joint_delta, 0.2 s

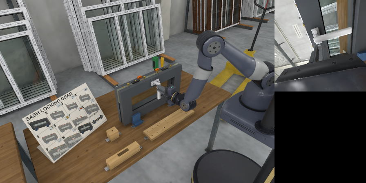R joints -56 64 100 55 -79 75, 491 323 991, 100 4 -3, -3 -3 -100, 14. Torso joints 588. Base. Camera -202 961 1629, 68 -46 -57, -60 -80 -6

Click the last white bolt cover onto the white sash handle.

R521513468489500500486 B500500500
